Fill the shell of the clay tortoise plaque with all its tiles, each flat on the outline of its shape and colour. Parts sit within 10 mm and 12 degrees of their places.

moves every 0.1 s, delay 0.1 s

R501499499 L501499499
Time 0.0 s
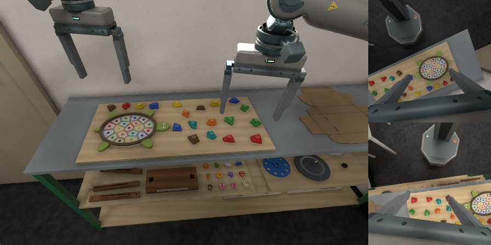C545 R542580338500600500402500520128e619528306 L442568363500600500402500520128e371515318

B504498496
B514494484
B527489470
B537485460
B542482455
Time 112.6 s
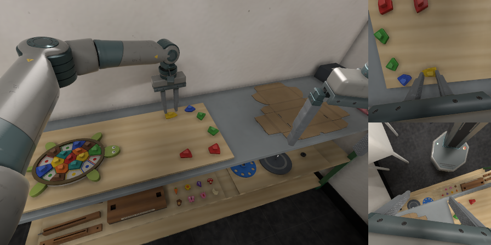C545 R577580311500600500402500520128e650534274 L484632401500600499405500468037e418549350

hold
hold
L499506499
L499511499
L499513499
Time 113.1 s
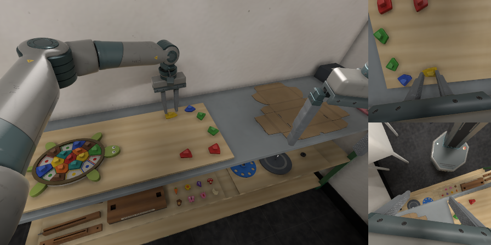C545 R577580311500600500402500520128e650534274 L484634402500600500405500469037e417550350

L499511500
hold
L499503499
hold
L499500499501500500462
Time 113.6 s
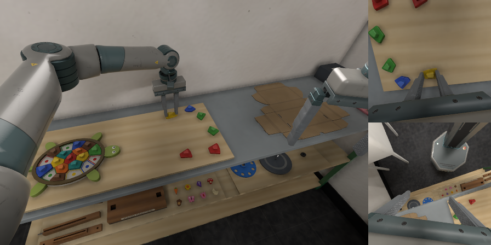C545 R577580311500600500402500520128e650534274 L484637401500600500405500469037e418552350

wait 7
L499499499
hold
hold
L499488499
L498476498
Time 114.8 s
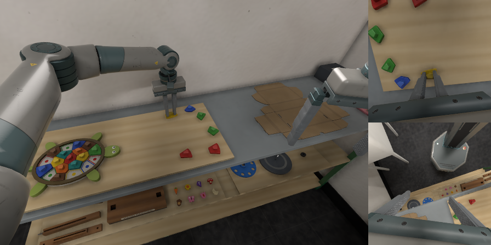C545 R577580311500600500402500520128e650534274 L483637402500600500405500469022e417551350

L491466491
L482465481
L464472466
L450482452
L439489442e430489470
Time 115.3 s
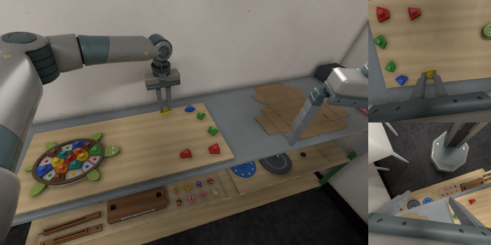C545 R577580311500600500402500520128e650534273 L474625393500600502405501469022e403544345

L435493437
L435494436
L436495436
L436497436
L435498436e438506445
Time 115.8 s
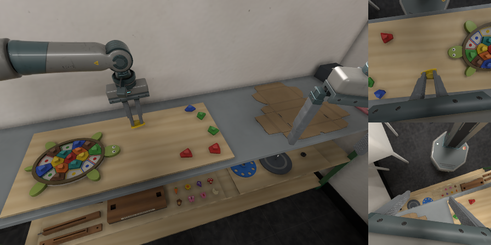C545 R577579311500600500402500520128e650534274 L448622367501600502405501469022e372542327

L435500436e440507439
L435501436e442509432
L435503436
L437504437
L442506442
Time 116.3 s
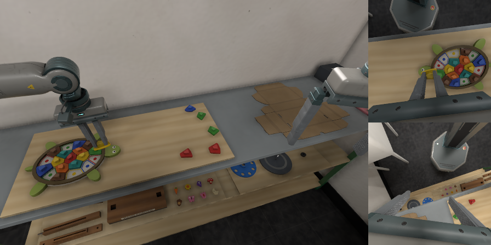C545 R577580312500600500402500520128e650534274 L421623342501600501405501469022e347547298

L449507449
L462507461
L474509473499500501500
L486515485
L494522493
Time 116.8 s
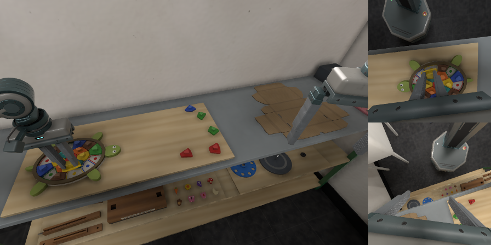C545 R578580312500600500402500520128e650534274 L405627327500600501405501469022e338553275

L498518497
L500510499
hold
hold
hold
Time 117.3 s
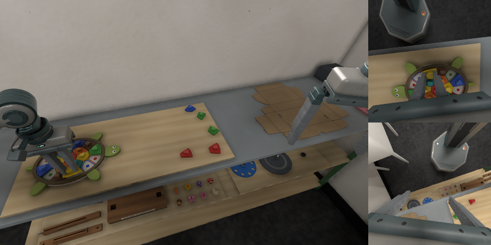C545 R578580312500600500402500520128e650534274 L405631326500600500405500469022e338554275

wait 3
L501499499
hold
hold
L501500500
L501502499
L501504499
L501505499
L501506499
L500506499
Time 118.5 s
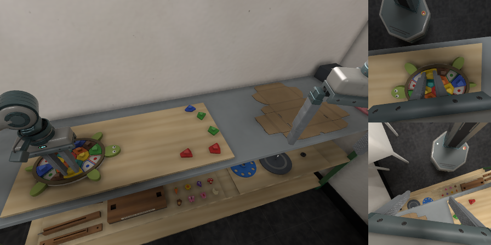C545 R578580312500600500402500520128e650534274 L405633326500600500405500469022e338554276

L500505499
hold
L500500499500500500510
L500499499500500500507
hold
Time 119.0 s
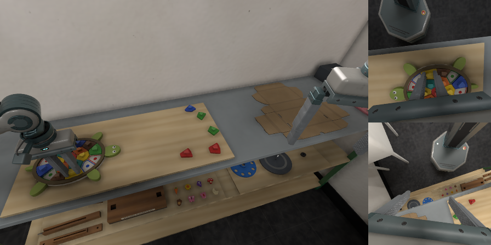C545 R578580312500600500402500520128e650534274 L405635326500600500405500469032e338554276

hold
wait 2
L501487499
L503477500
L512475502
L525481504500500500503
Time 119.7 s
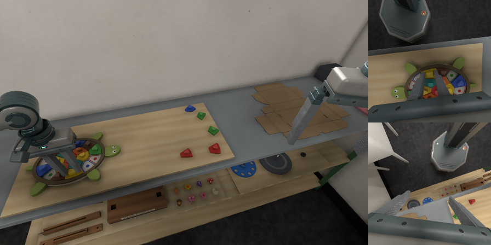C545 R578580312500600500402500520128e650534274 L406630327500600500405500469029e338553276

L549487510e522486557
L570490515500499500500e537481582
L584491519e551477596
L589492519e564479597
L591494518500499500500e573482592
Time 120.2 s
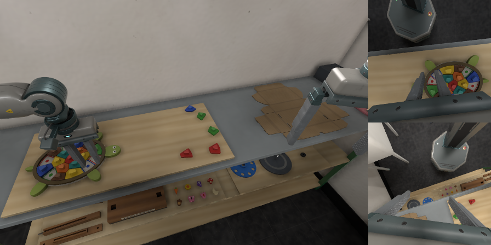C545 R578580312500600500402500520128e650535274 L429626332500600500405500468032e354546307

L591495518e577485583
L591497518500499499500e584490574
L591499519e586493564
L590501519500499499500e588497555
L589503519e588500546
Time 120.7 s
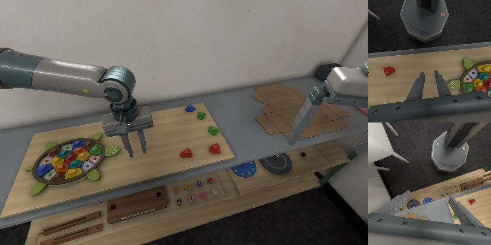C545 R577580312500600500402500520128e650534274 L467625340499600500406499467032e388541338

L582507517e581505536
L572512515501499499500e571509527
L554516511e554513518
L536518508e536514511
L518514505
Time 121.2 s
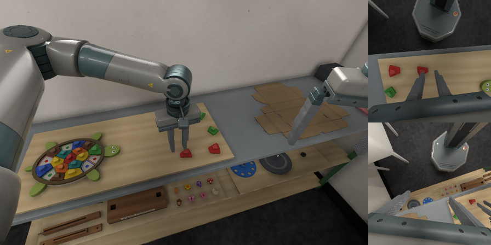C545 R577580311500600500402500520128e649534274 L497629346499600500406499466032e416544349

hold
L501502501
hold
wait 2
L499499499
L498499499
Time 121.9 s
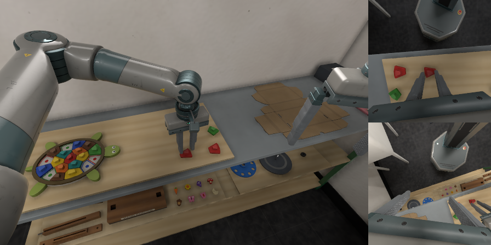C545 R577580311500600500402500520128e650534274 L501632348500600500406500466032e418545350

hold
L498499499
L498499499
hold
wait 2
L499506499
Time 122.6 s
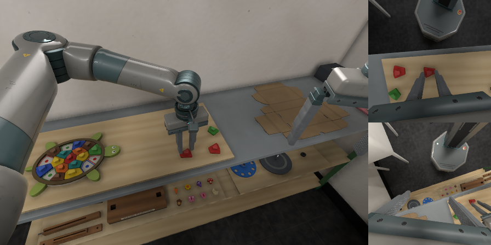C545 R577580311500600500402500520128e650534274 L500632347500600500406500466032e418545350

L499512499
L499514499
L499511499
L500507499
hold
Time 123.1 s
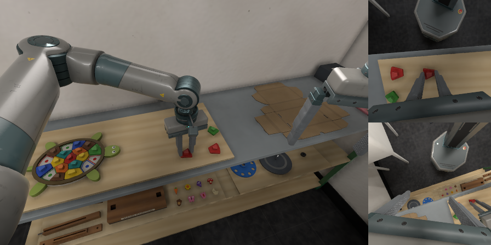C545 R577580311500600500402500520128e650534274 L500637347500600500406500466032e418549350

hold
hold
L499499500500500499468
hold
hold
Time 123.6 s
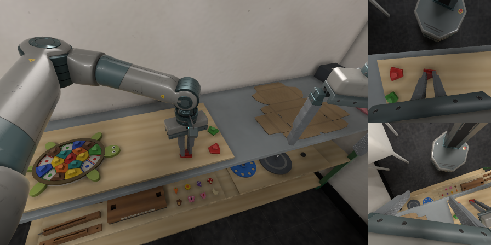C545 R577580311500600500402500520128e650534274 L500637348500600500406500466017e418549350

L499499499500500500500
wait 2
L499488499
L498476499
L490467499500502500500
L477466497500504500500
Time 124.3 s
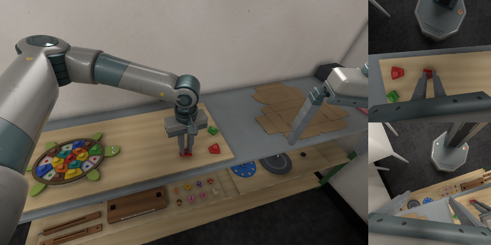C545 R577580311500600500402500520128e650534274 L500632347500600500406500466017e416545350

L457473496500508500500e457483486
L438482494500512500500e439488478
L426490493500514500500e430494471
L421493493499515501500
L420494493499515501500
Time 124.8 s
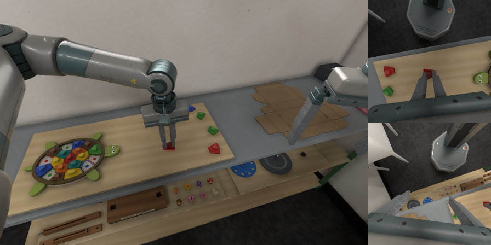C545 R577580311500600500402500520128e650534274 L479623346501600501402501480017e392540340

L420496493499516501500
L421498493500516501500e429506448
L421500493500516501500e434508444
L421501493500515501500e439509440
L423502493500515501500e445510438
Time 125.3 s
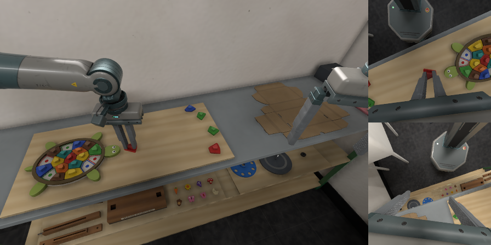C545 R577580312500600500402500520128e650534274 L446623344501600500400501503017e362544318

L429504493500514501500
L438505494500512501500
L453506495500509501500
L468508497500506501500
L483515498
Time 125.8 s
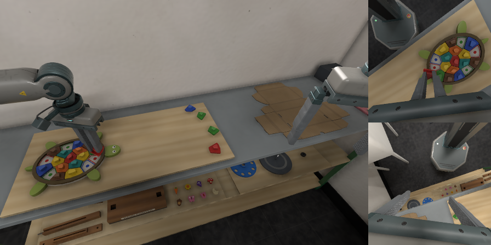C545 R578579312500600500402500520128e650534274 L420625342500600500402500520017e347548297

L493521499
L499518499500501500500
hold
hold
hold
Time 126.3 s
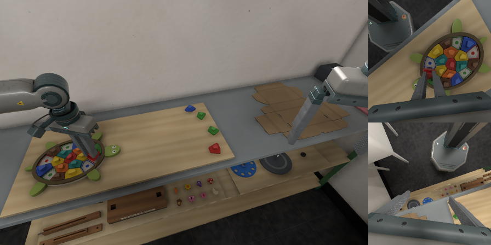C545 R577580312500600500402500520128e650534274 L417631342500600500403500522017e346550296

hold
hold
hold
L502499499
hold
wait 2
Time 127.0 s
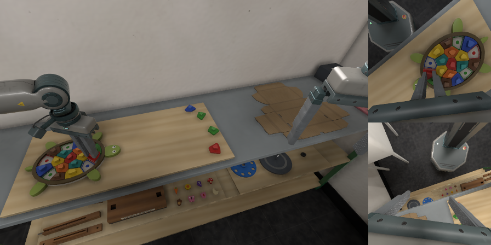C545 R577579312500600500402500520128e650534274 L417631342500600500403500522017e346550296

hold
L500500499
L500502499
L500505499
L500506499
L500506499
L501505499
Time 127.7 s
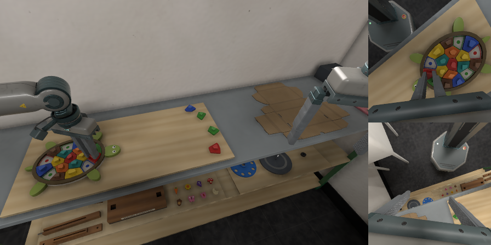C545 R577579312500600500402500520128e650534274 L417633342500600500403500522017e347551296

L501504499
hold
L500501499501500500510
L500500499501500500506
hold
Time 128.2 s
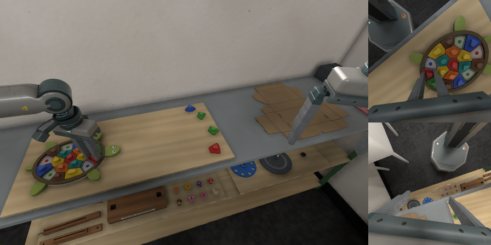C545 R577579312500600500402500520128e650534274 L417635341500600500403500522023e347551296

hold
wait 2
L500487499
L502477499
L512475501500502500500
L526482502500505500509e514489524
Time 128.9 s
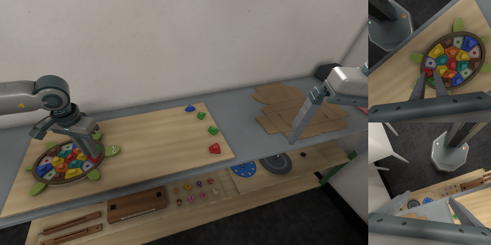C545 R577579312500600500402500520128e650534274 L418630342500600500403500523023e347550296

L550488505500510500500e530486547
L570491506500514500500e546484564
L585491508500516500500e560484574
L590492508500517500500
L592493508500518500500
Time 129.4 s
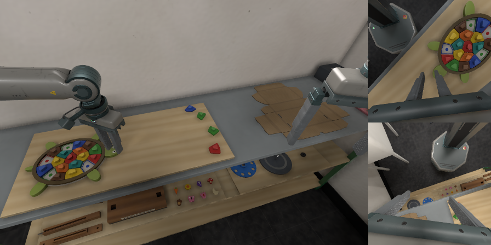C545 R577580312500600500402500520128e650534274 L445626345500600500408500540032e365544321

L592494507500518500500
L591496507500518499500e584493555
L591497507500517499500e588495548
L591500508500517499500e588496540
L592501508500518499500
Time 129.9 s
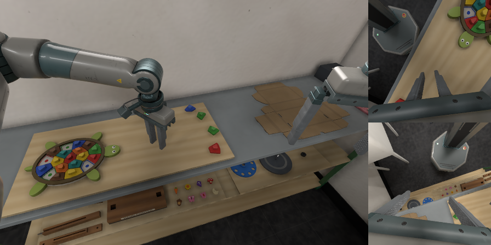C545 R577580312500600500402500520128e650534274 L483625348499600500422499562032e401541344

L591503508500518499500
L590503508501518499500
L582507508501516499500
L572511507501514499500
L553515506501510499500e552514503
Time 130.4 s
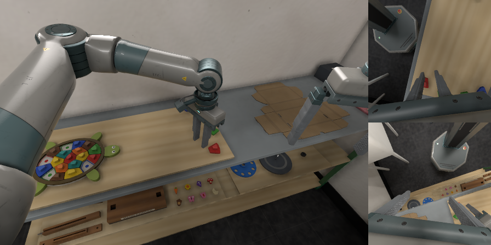C545 R577580311500600500402500520128e649534274 L522627352499600499441500581032e436544352

L535517504501507499500e535514501
L518513503e518509500
Le507507500
hold
L499499500500500499500
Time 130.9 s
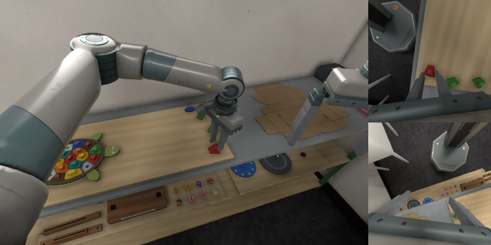C545 R577580311500600500402500520128e650534274 L529632353499600500444500583032e446548352

hold
hold
L499506499
L499512499
L499514499
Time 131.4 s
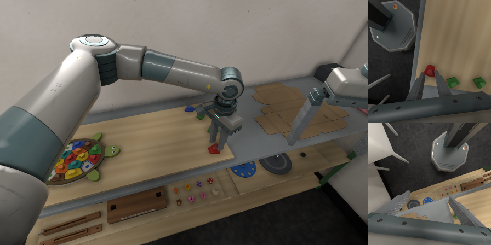C545 R577580311500600500402500520128e650534274 L529634353500600500444500583032e446549352

L499511500
hold
L498503499
hold
L499500499500500500467
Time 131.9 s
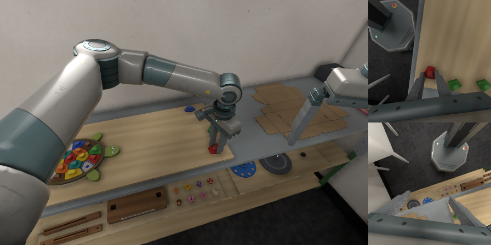C545 R577580311500600500402500520128e650534274 L529637353500600500444500583032e446551352

hold
hold
hold
hold
hold
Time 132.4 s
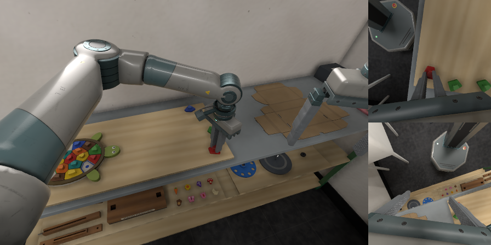C545 R577580311500600500402500520128e650534274 L529637353500600500444500583018e446551352

hold
hold
hold
L498499499
L497499499
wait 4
L499487499
L497476499500499500500
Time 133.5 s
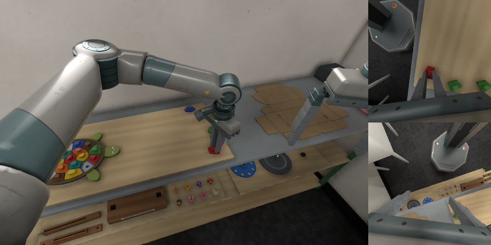C545 R577580311500600500402500520128e650534274 L528637353500600500444500583018e445551352

L488467498500494500500
L474467497500487500500e475478499
L450474496500474500500e452478497
L430483493500463500500
L416490492500456500500
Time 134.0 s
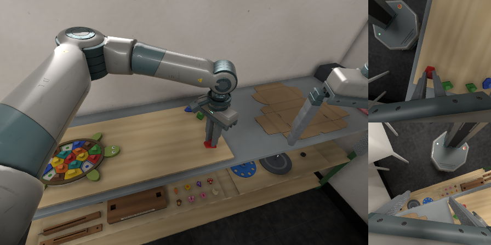C545 R577580311500600500402500520128e649534274 L518625352500600501430500571018e431541352

L410492491499453500500
L409494491499452500500
L409495491499451501500e413497470
L409496490499451501500e415498463
L409497490499451501500e416500456
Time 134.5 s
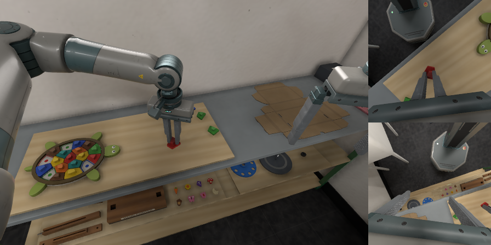C545 R577579311500600500402500520128e650534274 L482622349501600501401501511018e395539341

L409497490499451501500e418503449
L409498491500451501500e420507442
L410499491500451501500e426510437
L410500491500451501500e430514431
L410500491500452501500e437516427
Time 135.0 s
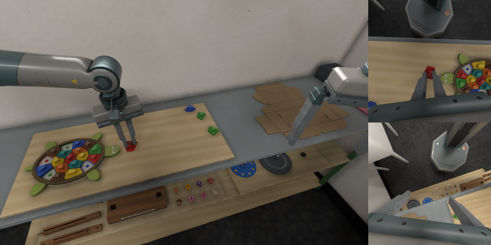C545 R577580312500600500402500520128e650534274 L444622346501600500418501443018e361542316

L410501491500452501500e444516424
L410502491500452501500
L411502491500452501500
L411503490499452501500
L412504491500452501500
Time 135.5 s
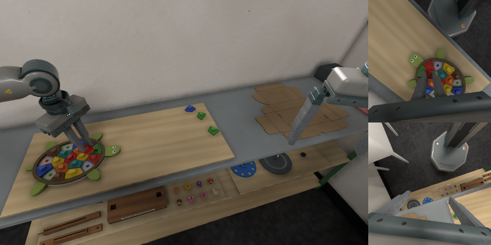C545 R577580312500600500402500520128e650534274 L407623343501600500474500403018e341550284

L419506491500456501500
L429506493500462501500
L447506494500471501500
L464505496500480501500
L481512498
